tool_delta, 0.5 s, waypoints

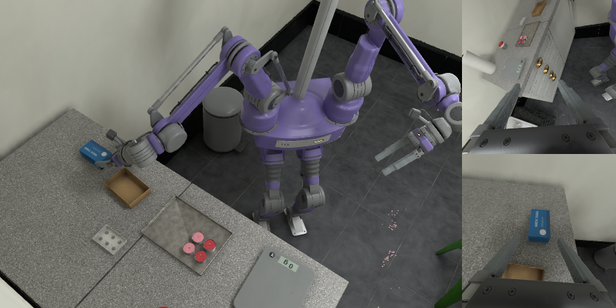R -373 1092 836, -62 65 44, 59 0 81, 80. L 490 941 713, -73 65 -22, 11 43 90, 80. Camera 1172, 3 79 62, 100 -4 0

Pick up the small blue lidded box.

R477502566501502499500 L500500500
